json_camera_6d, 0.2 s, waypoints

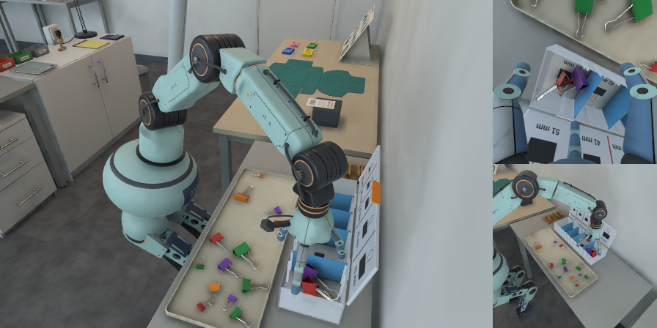R 131 207 747, 1 81 59, 38 -54 75, 142, tips 0 -83 147, 71 41 146, -70 41 147. Base. Camera 714, 0 -81 -59
{"arm": {"position": [0.131, 0.207, 0.747], "rotation": [-0.923, -0.218, 0.317, 0.385, -0.544, 0.746], "gripper": 0.142, "thumb": [0.000, -0.083, 0.147], "index": [0.071, 0.041, 0.146], "middle": [-0.070, 0.041, 0.147]}, "base": [0.000, 0.000, 0.000]}

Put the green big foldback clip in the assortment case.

{"arm": {"position": [0.109, 0.200, 0.761], "rotation": [-0.923, -0.218, 0.317, 0.385, -0.544, 0.746], "gripper": 0.128, "thumb": [0.000, -0.069, 0.147], "index": [0.060, 0.035, 0.147], "middle": [-0.060, 0.035, 0.147]}, "base": [0.000, 0.000, 0.000]}
